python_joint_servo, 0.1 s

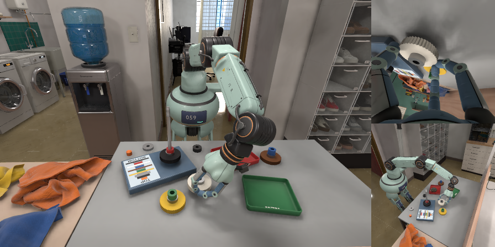R joints -9 63 48 -30 75 33, 624 -15 39, -10 -48 -87, 98 -22 1, 49, tips 0 -77 146, 7 10 146, -4 8 144. Torso joints 262. Base. Camera 1043 -61 480, -89 1 -46, 1 100 0
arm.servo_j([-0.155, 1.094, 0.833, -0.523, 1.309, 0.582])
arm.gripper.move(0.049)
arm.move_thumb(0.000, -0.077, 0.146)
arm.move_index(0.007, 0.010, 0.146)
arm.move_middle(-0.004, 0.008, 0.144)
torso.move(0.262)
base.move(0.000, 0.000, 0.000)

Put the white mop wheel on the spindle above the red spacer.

arm.servo_j([-0.146, 0.972, 0.937, -0.521, 1.321, 0.564])
arm.gripper.move(0.034)
arm.move_thumb(0.000, -0.054, 0.149)
arm.move_index(0.001, 0.000, 0.141)
arm.move_middle(0.002, -0.005, 0.138)
